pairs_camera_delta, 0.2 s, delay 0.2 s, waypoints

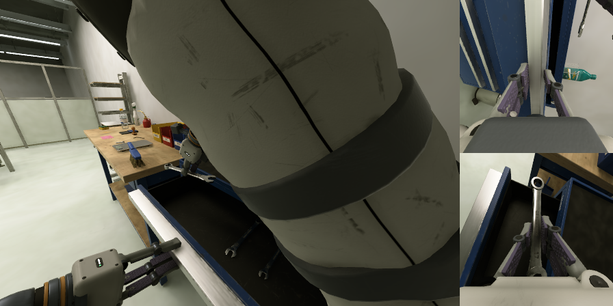R -136 51 498, -40 59 70, 46 -53 71, 17. L -128 214 325, 64 7 76, 23 -97 -10, 28. Camera 413, 0 -94 -34

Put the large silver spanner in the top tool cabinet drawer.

R: position x=-16 y=+75 z=+12 rotation rx=-0.5 ry=-3.1 rz=-0.7 grip=-6 | L: position x=+0 y=+1 z=+1 rotation rx=-0.4 ry=-0.4 rz=+0.5 grip=-27
